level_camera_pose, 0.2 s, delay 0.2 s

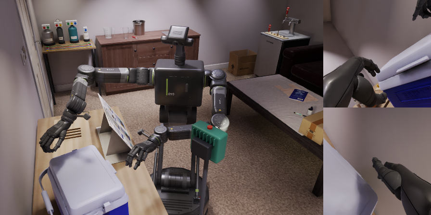R -461 761 955, -10 97 -24, -59 -25 -77, 0, tips 64 95 80, 23 80 105, 5 84 111, -14 79 106, -32 68 91. L -128 820 929, -40 64 -65, 34 77 55, 51, tips 15 -14 124, 23 -81 126, 6 -79 125, -10 -40 66, -21 -39 59. Base. Camera 1817, 0 49 87, 100 0 0
R385690489490597476441475423000t500500500i500500500m500500500r500500500l500500500 L468705482460564435534577555051t500500500i500500500m500500500r500500500l500500500 B500500500

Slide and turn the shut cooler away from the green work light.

R397681512490597476441475423000l500499500 L474701498460564435534577555050i500501500m500499501
